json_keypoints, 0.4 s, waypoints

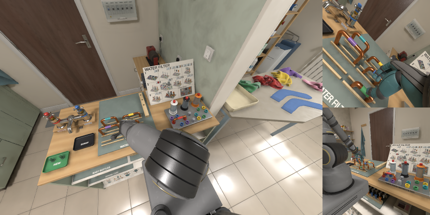R 370 208 959, 0 0 -100, 100 1 0, 27, tips 13 20 105, 17 59 106, 3 59 105. Base. Head -19 51. Camera 11 131 1546, 60 -20 -78, -32 -95 0
{"arm": {"points": [369.5, 208.2, 1078.5, 346.3, 207.7, 958.5, 393.2, 208.0, 958.6], "thumb": [12.5, 19.6, 104.7], "index": [17.5, 58.7, 105.8], "middle": [3.1, 59.5, 105.3]}, "base": [0.0, 0.0, 0.000], "head": [-0.330, 0.890]}

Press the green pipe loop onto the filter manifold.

{"arm": {"points": [369.6, 210.8, 1078.0, 346.3, 210.0, 958.0, 393.4, 210.4, 958.1], "thumb": [12.7, 19.5, 104.7], "middle": [3.2, 59.6, 105.3]}, "base": [0.0, -15.1, 0.000]}
